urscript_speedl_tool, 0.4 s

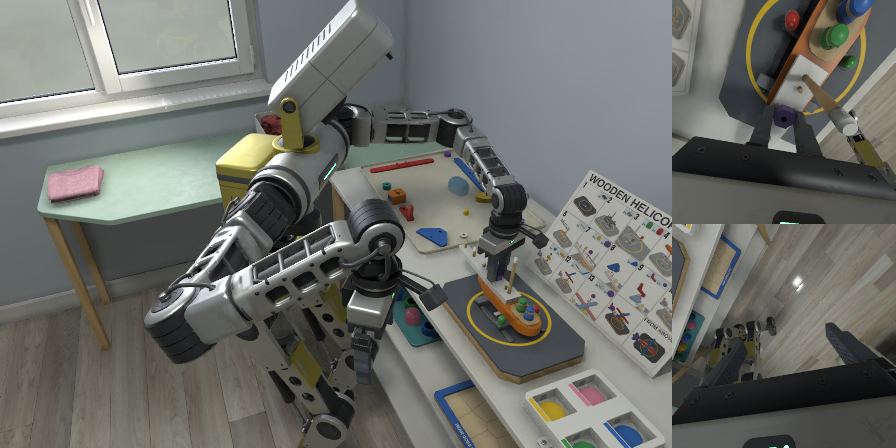R 34 577 524, 0 100 0, -34 0 -94, 110. L 351 806 946, 1 100 0, -81 1 -59, 29. Base. Camera 917, -2 57 82, 100 4 0

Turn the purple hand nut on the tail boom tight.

speedl(in_tool([0.000, 0.000, 0.000, 0.00, 0.00, 0.00]), a=5) # right
rq_move(0) # right
speedl(in_tool([-0.001, -0.001, 0.003, -0.01, 0.00, 1.97]), a=5) # left
rq_move(212) # left
set_base([0.000, 0.000, 0.000])
